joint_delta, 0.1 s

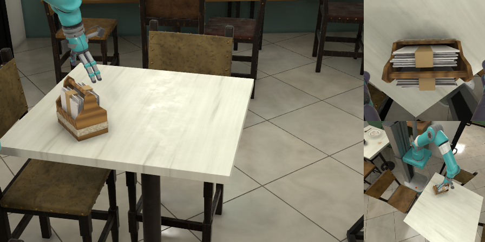R joints 28 39 86 -18 53 98, 483 -236 942, 12 -12 -99, -74 -67 -1, 106, tips 0 -74 115, 10 73 117, -10 76 115. Torso joints 571. Camera -909 -674 1554, 87 9 -48, 11 -99 1

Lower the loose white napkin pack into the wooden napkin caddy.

R500429561496515495500t500499499i500501499m500498501
